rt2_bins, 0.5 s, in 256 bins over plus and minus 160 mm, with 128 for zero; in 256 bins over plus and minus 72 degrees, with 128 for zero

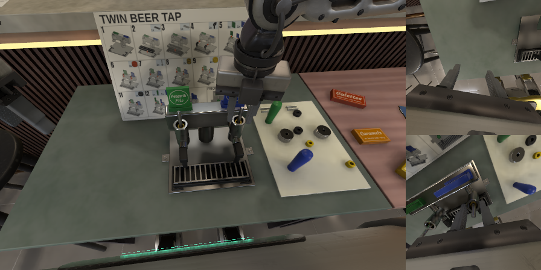R 337 -112 161, 0 0 -100, -26 -96 0, 29. L 321 274 210, 0 0 -100, -35 -94 0, 59. Base. Head -6 55. Camera 112 -8 427, 57 -6 -82, -10 -99 0

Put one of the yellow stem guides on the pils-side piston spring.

0 128 111 168 128 128 128 187 128 128 128 128 128 128 117 128 128 128 128 128
